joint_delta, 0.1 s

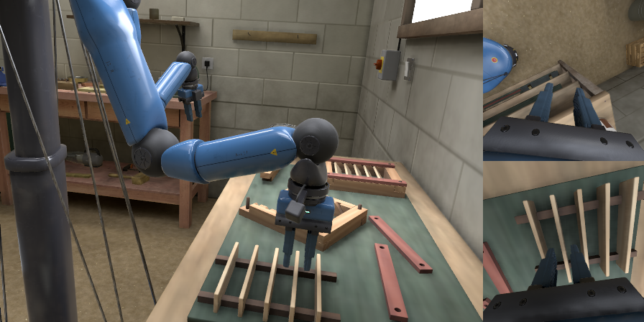R joints 33 18 92 0 -111 -103, 459 -461 1017, -3 1 -100, -94 34 3, 26. L joints 51 1 128 0 -114 -102, 314 502 1091, 16 19 -97, 76 60 25, 37. Torso joints 838. Base. Camera 240 -1047 1388, 17 94 -30, 99 -16 6

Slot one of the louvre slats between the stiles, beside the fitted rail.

R500498489500513500500 L499500500500500500500 B500500500
